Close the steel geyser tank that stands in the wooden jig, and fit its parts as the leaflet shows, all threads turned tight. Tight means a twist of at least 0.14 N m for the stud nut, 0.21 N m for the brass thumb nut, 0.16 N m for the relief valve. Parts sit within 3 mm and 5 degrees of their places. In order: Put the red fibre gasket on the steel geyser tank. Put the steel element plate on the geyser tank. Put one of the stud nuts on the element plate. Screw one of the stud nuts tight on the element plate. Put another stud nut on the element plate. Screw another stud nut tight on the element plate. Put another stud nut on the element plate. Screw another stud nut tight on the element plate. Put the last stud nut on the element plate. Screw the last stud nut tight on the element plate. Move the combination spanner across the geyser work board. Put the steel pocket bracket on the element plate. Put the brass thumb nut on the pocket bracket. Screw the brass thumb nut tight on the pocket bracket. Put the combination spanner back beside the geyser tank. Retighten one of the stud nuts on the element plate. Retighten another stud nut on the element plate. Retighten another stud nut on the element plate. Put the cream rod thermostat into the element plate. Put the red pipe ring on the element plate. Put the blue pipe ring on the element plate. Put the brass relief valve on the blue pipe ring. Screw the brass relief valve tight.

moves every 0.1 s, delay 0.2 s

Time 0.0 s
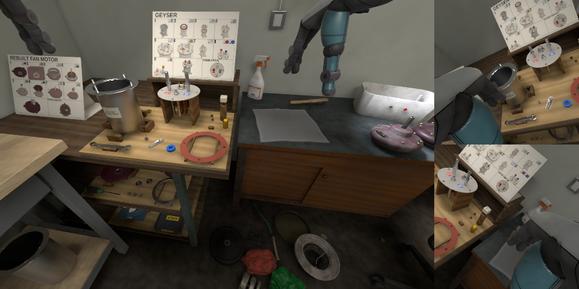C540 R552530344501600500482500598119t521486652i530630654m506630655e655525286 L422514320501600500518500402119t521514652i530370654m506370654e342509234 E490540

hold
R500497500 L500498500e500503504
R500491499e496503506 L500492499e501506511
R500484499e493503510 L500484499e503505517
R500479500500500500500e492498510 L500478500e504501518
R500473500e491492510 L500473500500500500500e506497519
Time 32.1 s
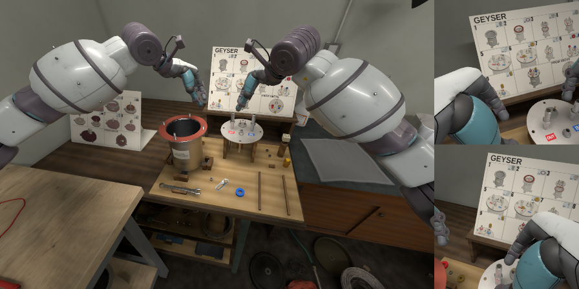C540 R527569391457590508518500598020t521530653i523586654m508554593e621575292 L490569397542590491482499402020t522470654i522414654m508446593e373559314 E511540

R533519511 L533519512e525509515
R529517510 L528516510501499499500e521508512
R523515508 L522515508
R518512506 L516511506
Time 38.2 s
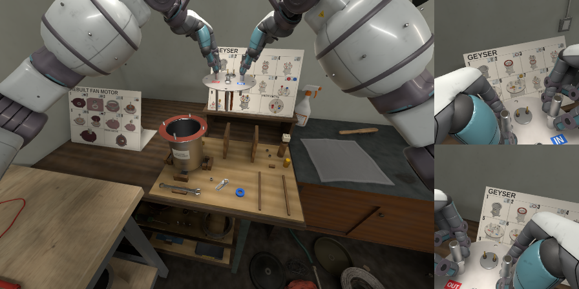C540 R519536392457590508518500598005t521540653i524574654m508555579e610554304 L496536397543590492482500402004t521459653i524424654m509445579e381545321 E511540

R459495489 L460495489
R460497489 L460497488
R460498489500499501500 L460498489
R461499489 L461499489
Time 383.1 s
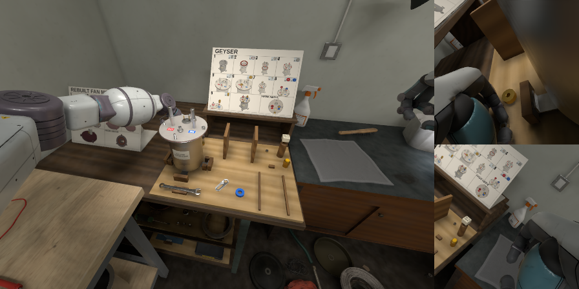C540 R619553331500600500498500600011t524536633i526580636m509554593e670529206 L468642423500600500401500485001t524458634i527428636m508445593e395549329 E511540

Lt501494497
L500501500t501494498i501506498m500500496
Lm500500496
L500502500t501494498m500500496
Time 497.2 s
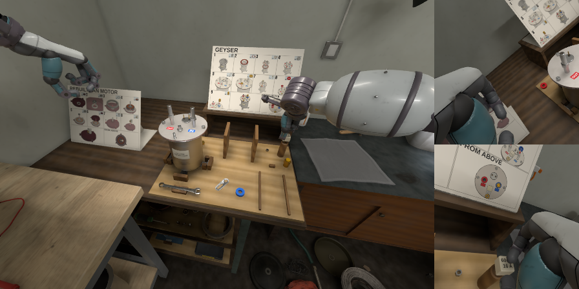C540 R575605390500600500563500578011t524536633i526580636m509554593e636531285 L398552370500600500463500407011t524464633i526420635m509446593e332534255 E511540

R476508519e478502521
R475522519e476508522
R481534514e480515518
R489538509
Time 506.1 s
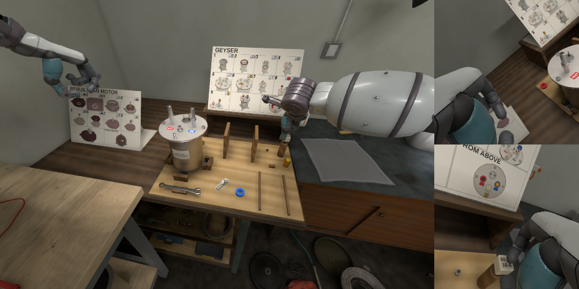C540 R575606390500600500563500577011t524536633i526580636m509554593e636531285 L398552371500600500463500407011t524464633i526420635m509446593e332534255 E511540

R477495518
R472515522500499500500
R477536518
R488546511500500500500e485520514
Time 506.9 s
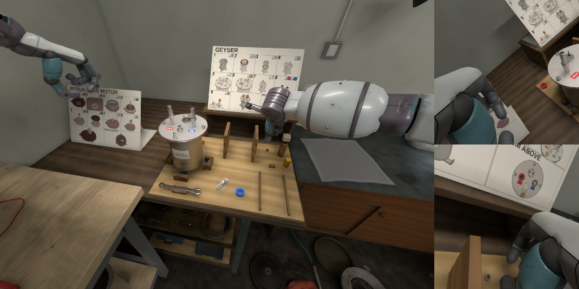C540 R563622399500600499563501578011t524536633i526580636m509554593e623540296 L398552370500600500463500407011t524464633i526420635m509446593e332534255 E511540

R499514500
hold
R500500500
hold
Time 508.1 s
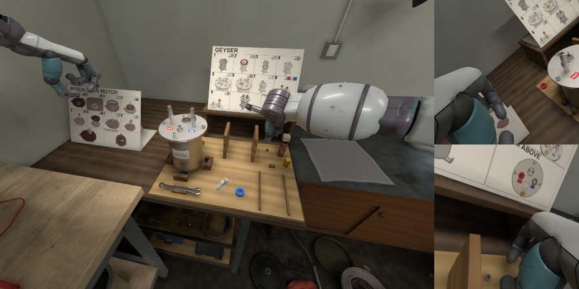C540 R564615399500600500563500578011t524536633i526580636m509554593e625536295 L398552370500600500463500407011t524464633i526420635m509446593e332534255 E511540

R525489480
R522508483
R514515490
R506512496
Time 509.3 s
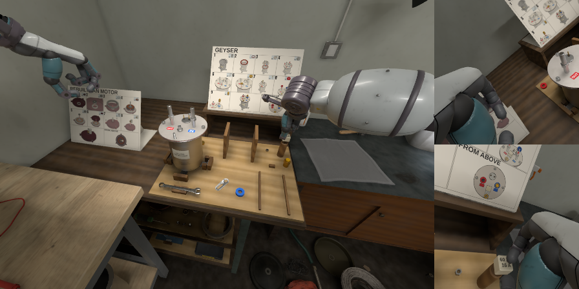C540 R575602389500600500563500578011t524536633i526580636m509554593e636528284 L398552370500600500463500407011t524464633i526420635m509446593e331534255 E511540

R499444500e499473495
R499443500e497471496
R499443499
R499443498
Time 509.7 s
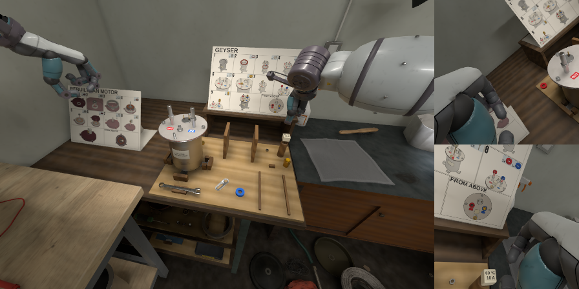C540 R575581390499600500563500578011t524536633i526580636m509554593e636518283 L398552370500600500463500407011t524464633i526420635m509446593e332534256 E511540

R497443493500499500500
R492449488500496500500
R485472484500491500500
R480497487499486500500
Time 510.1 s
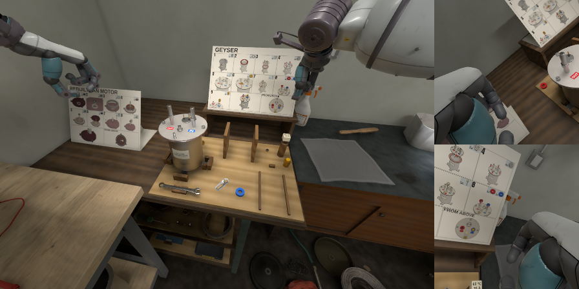C540 R574559388500600500563500578011t524536633i526580636m509554593e635510281 L398552370500600500463500407011t524464633i526420635m509446593e332534255 E511540

R485515511499484499500e498506505
R492523535500485500500e491510514
R496536539500489500500
R499549529500493500500
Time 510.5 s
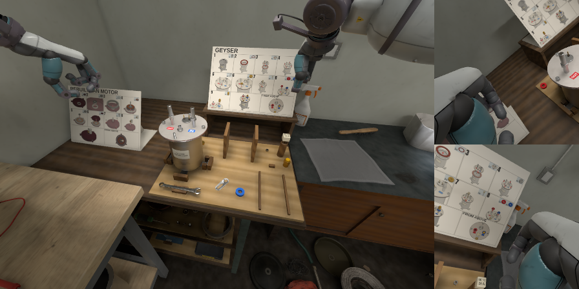C540 R567556388501600500545500589011t524536633i526580636m509554593e634510282 L398552371500600500463500407011t524464633i526420635m509446593e332534256 E511540

R500556517
R501557508
R501559502
R501559501
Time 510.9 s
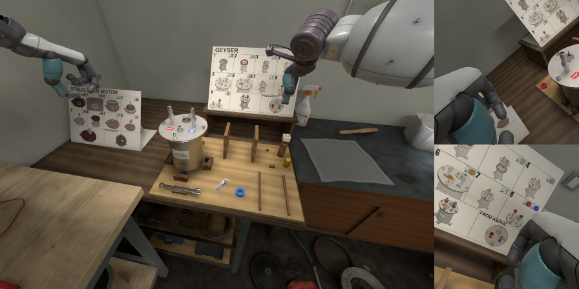C540 R566576398501600499537501593011t524536633i526580636m509554593e633521286 L398552371500600500463500407011t524464633i526420635m509446593e332534255 E511540

R500559501501500501500e502525502
R500558501
R500556500
R500554500
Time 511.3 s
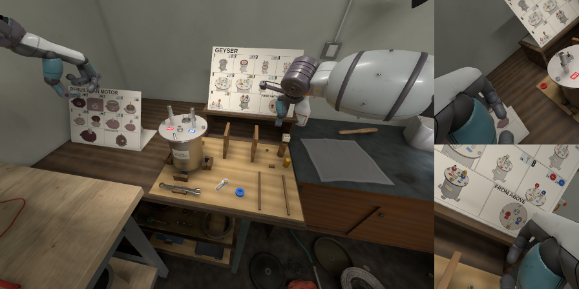C540 R566600399500600500537500593011t524536633i526580636m509554593e633532288 L398552371500600500463500407011t524464633i526420635m509446593e332534255 E511540

R500548500
R501542500
R500534500
R500526500
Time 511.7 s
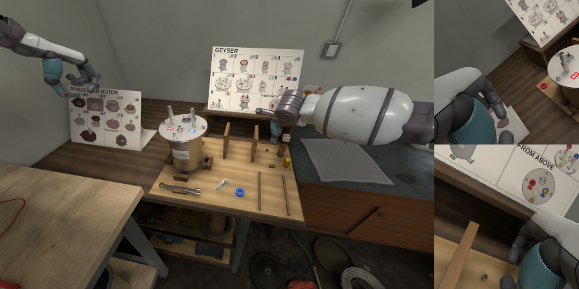C540 R566622399500600500537500593011t524536633i526580636m509554593e632542289 L398552371500600500463500407011t524464633i526420635m509446593e332534255 E511540

R500514500
Re499499501
hold
hold
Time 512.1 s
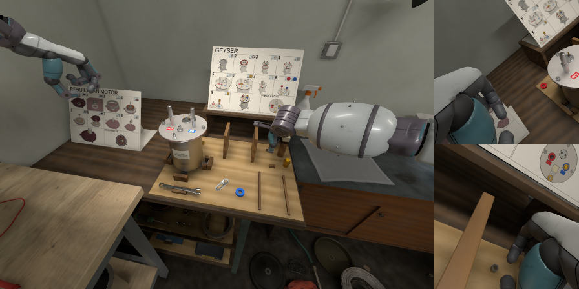C540 R566631399500600500537500593011t524536633i526580636m509554593e631546290 L398552371500600500463500407011t524464633i526420635m509446593e332534255 E511540

R498507506500498499500
R496513512500497499500
R496517512500497500500
R498516509
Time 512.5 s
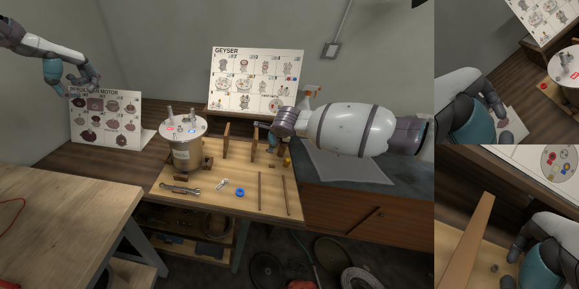C540 R566632400500600500536500593011t524536633i526580636m509554593e630545291 L398552371500600500463500407011t524464633i526420635m509446593e332534256 E511540

R500510504
R500503501
hold
hold
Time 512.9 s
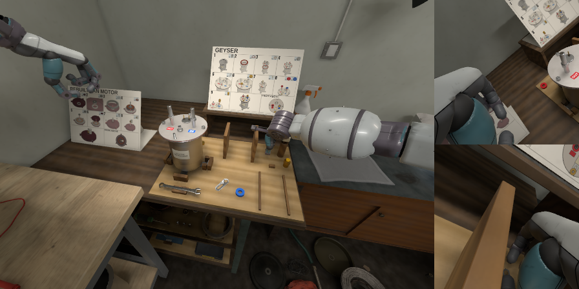C540 R565638403500600500534500594011t524536633i526580636m509554593e627549293 L398552371500600500463500407011t524464633i526420635m509446593e332534255 E511540

hold
R501502500
R501504500
R501505500
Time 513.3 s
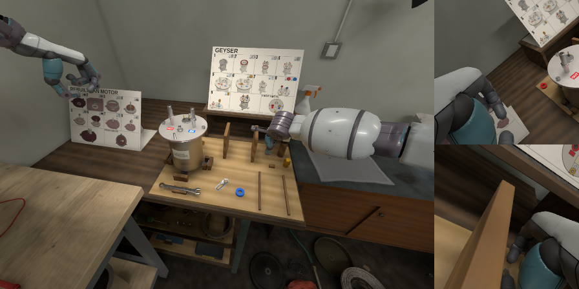C540 R565638403500600500534500594011t524536633i526580636m509554593e627549293 L398552371500600500463500407011t524464633i526420635m509446593e332534255 E511540

R500505500
R500504500
R500504500
R500504500
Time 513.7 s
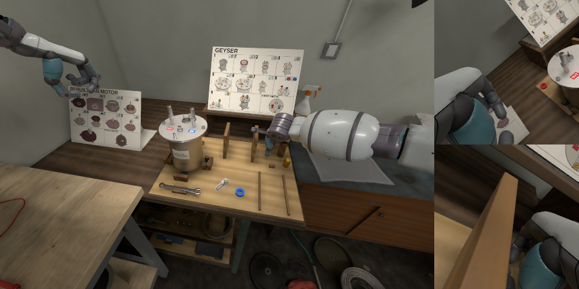C540 R565640403500600500534500594011t524536633i526580636m509554593e627550293 L398552371500600500463500407011t524464633i526420635m509446593e332534255 E511540

R500505500
R500505500
R500500500
hold
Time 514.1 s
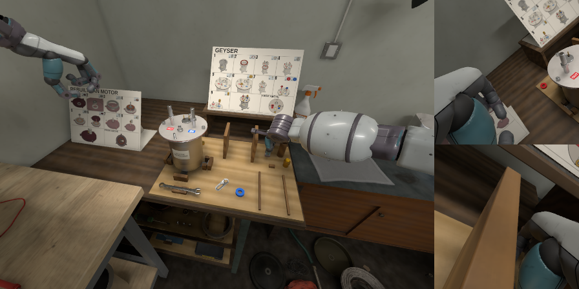C540 R565641404500600501534499594011t524536633i526580635m509554593e627551293 L398552371500600500463500407011t524464633i526420635m509446593e332534256 E511540

hold
Ri499500500
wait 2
R499500500t500502500i500498500
Rt500504500i500495500
hold
Rt500503500i500495500
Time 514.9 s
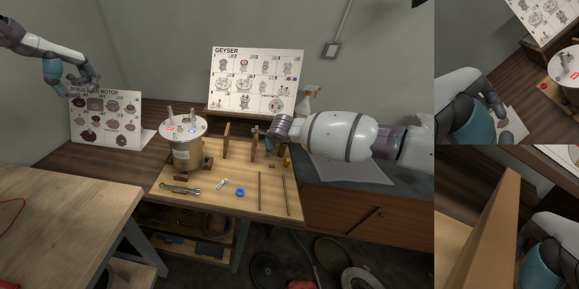C540 R565641403500600500534500594009t524537633i526579635m509554593e627551293 L398552371500600500463500407011t524464633i526420635m509446593e332534255 E511540

Rt500502500i500495500
Rt500502500i500495500
Rt500503500i500495500
R500501500t500500499i500499500
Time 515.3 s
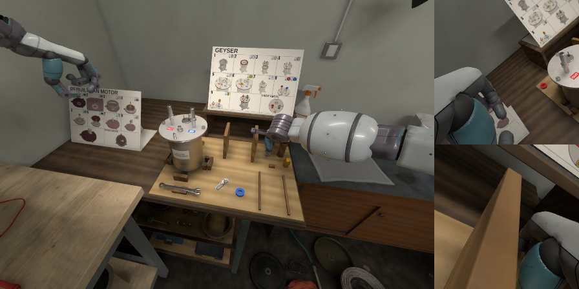C540 R565641403500600500534500594002t524541633i527573635m509554593e627551293 L398552371500600500463500407011t524464633i526420635m509446593e332534255 E511540

Rt501502498i501498498m500500498
Rt501505497i501496497m500499496
R500501500t501506497i501495497
R500501500t501507498i501494498m500500496
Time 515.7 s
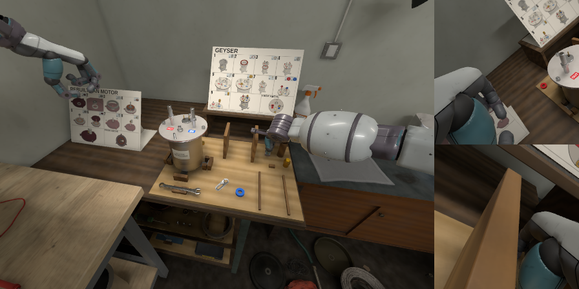C540 R565641403500600500534500594001t524541632i527571635m509554592e627551293 L398552371500600500463500407011t524464633i526420635m509446593e332534255 E511540

Rm500500496
R500502500m500500496
Rm500500496
Rm500500496
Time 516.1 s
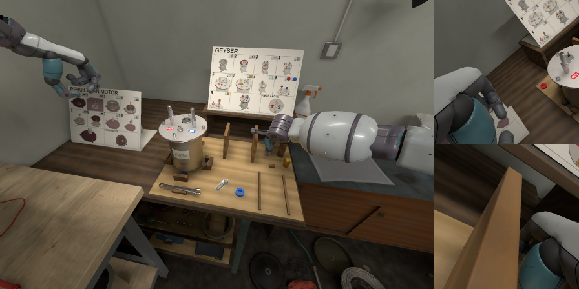C540 R565641404500600500534500594000t524542632i528571635m509554586e627551293 L398552371500600500463500407011t524464633i526420635m509446593e332534256 E511540

R500502500
Rm500500497
hold
Rm500501498
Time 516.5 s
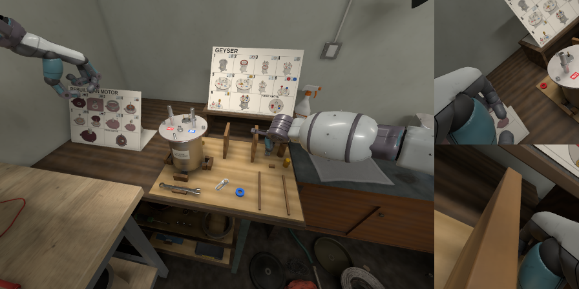C540 R565641404500600500534500594000t524542632i528571635m509554582e627551293 L398552371500600500463500407011t524464633i526420635m509446593e332534256 E511540

hold
R500497500i501494497m500502498
R500487500
R500474500
R498460498
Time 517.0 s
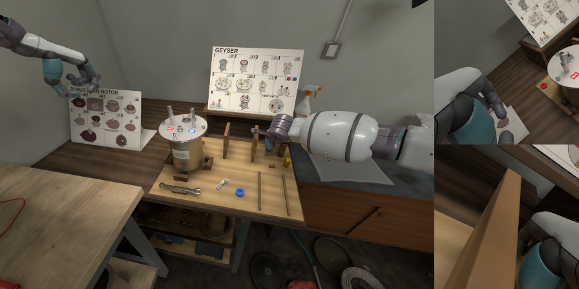C540 R565639403500600500534500594000t524543632i528571635m509556578e627550293 L398552371500600500463500407011t524464633i526420635m509446593e332534255 E511540

R494453495
R488449492
R482452487499501500500
R475456483499506500500e495475504
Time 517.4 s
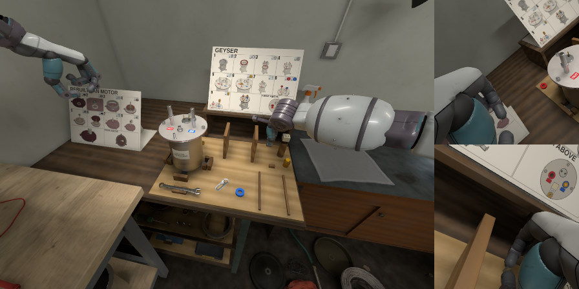C540 R563620402500600501534499594000t524543632i528571635m509556578e629541292 L398552371500600500463500407011t524464633i526420635m509446593e332534255 E511540

R469461479499510500500e488475509
R463468475499512500500
R460473473499512500500
R459480471499511500500
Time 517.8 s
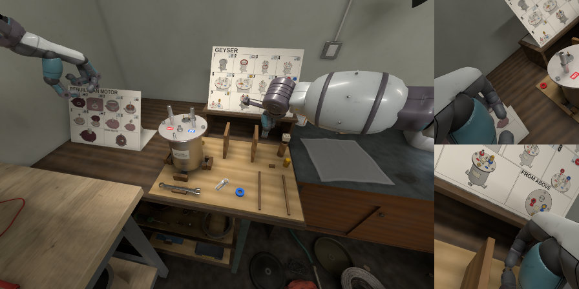C540 R550603393500600501545500589000t524543632i528571635m509556578e626531294 L398552371500600500463500407011t524464633i526420635m509446593e332534255 E511540

R458479471499511499500
R457479472499511499500
R455480473499511500500
R455479475499511500500
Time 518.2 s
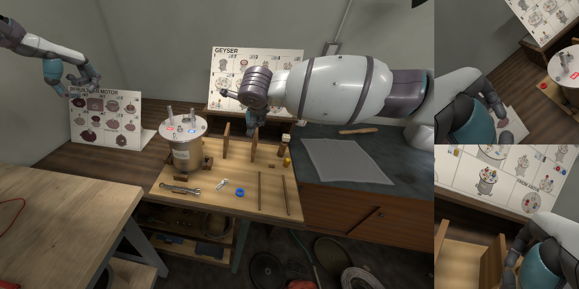C540 R533594381500600501559500581000t524543632i528571635m509556578e617526300 L398552371500600500463500407011t524464633i526420635m509446593e332534255 E511540

R454478476499512500500e459480520
R454477478499512500500e453461516
R453476481499511500500e447444511
R452474484499511499500e445444507
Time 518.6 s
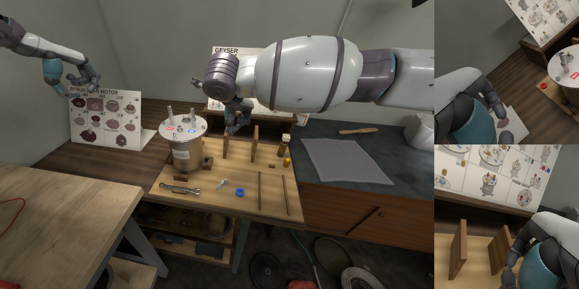C540 R515585370499600501572500570000t524543632i528571635m509556578e601517307 L398552371500600500463499407011t524464633i526420635m509446593e331534255 E511540

R452475486499510499500e445464508
R452474490499510500500e445466504
R452475493499511500500e442469502
R451475495500512500500e440471499
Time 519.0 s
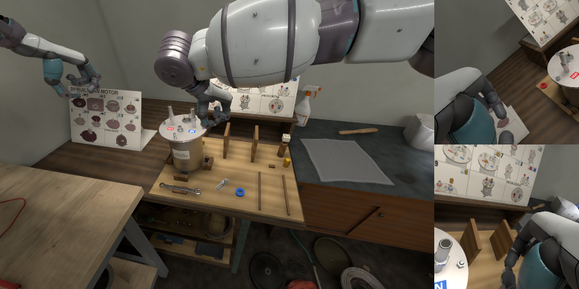C540 R497576365500600500580500560000t524543632i528571635m509556578e584502310 L398552371500600500463500407011t524464633i526420635m509446593e332534256 E511540

R451482496500512500500e444490503
R453493497500511500500e451516511
R459509497499510500500
R472523499
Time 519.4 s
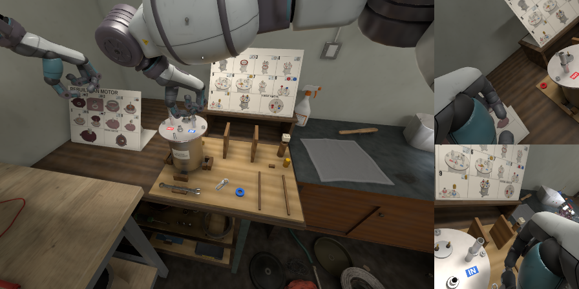C540 R475567363500600500590500543000t524543632i528571635m509556578e555494312 L398552371500600500463500407011t524464633i526420635m509446593e332534256 E511540

R484529500
R494529500
R499522500501500501500e502521507
hold
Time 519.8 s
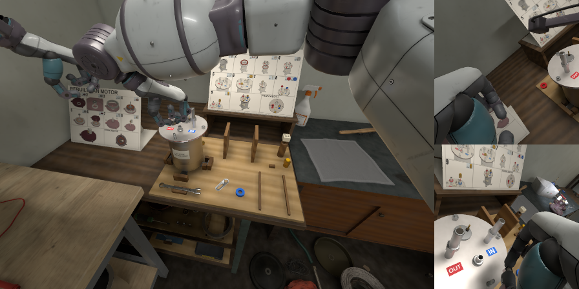C540 R466577362501600499592500539000t524543632i528571635m509556578e545502315 L398552371500600500463500407011t524464633i526420635m509446593e332534255 E511540

R501504500
R500500500
hold
hold
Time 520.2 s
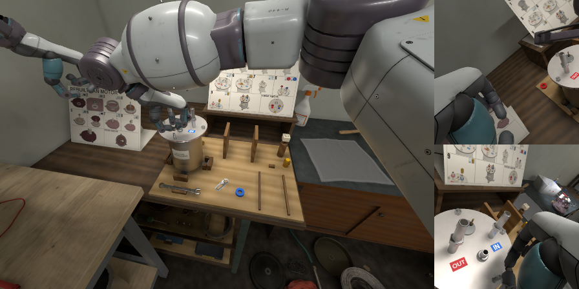C540 R466580362500600500592500538000t524543632i528571635m509556578e546506316 L398552371500600500463500407011t524464633i526420635m509446593e332534255 E511540

hold
R500502501t501505498i501493496
R499503501500501500500
R498505501
R498505501
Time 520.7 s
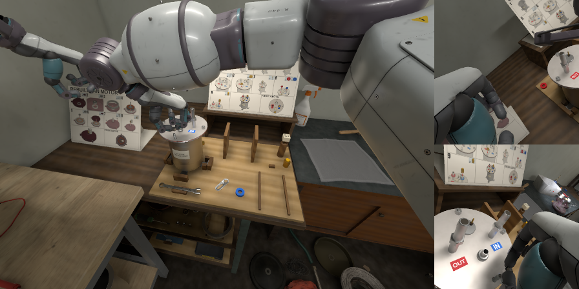C540 R466580362500600500592500539001t524543632i527571635m509556578e546506316 L398552371500600500463500407011t524464633i526420635m509446593e332534255 E511540

R499505501500501499500
R500505501
R500505501
R500505500
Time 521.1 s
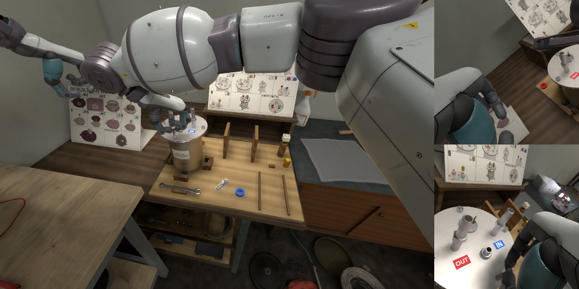C540 R465582363500600500593500537001t525542632i527571635m509556578e545507317 L398552371500600500463500407011t524464633i526420635m509446593e332534255 E511540

R500505500e501507502
R500506500e504512503
R500506500e502515504
R500506500e503513503
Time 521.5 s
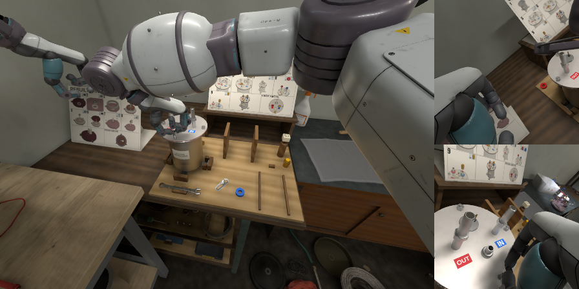C540 R465585363501600500593500537001t525542632i527570635m509556578e545511318 L398552371500600500463500407011t524464633i526420635m509446593e332534256 E511540

R500506500e503510502
R500505500
R500505500
R500505500
